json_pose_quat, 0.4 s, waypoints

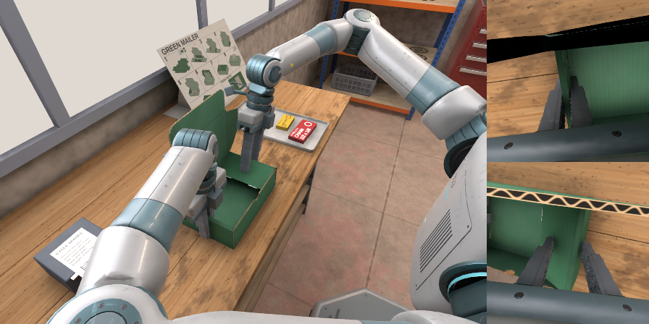R 572 -70 69, 0 29 -96, 0 -96 -29, 45. L 573 148 20, 1 0 -100, 0 -100 0, 8. Base. Camera 294 458 606, 37 -65 -66, -87 -49 0
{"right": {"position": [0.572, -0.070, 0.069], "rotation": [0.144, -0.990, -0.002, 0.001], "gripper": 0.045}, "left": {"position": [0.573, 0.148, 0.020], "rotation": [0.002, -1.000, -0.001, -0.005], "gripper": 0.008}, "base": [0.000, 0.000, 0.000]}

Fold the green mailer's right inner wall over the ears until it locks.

{"right": {"position": [0.573, -0.071, 0.030], "rotation": [0.007, -1.000, -0.001, 0.002], "gripper": 0.036}, "left": {"position": [0.573, 0.147, 0.015], "rotation": [-0.006, -1.000, -0.001, 0.003], "gripper": 0.000}, "base": [0.000, 0.000, -0.001]}
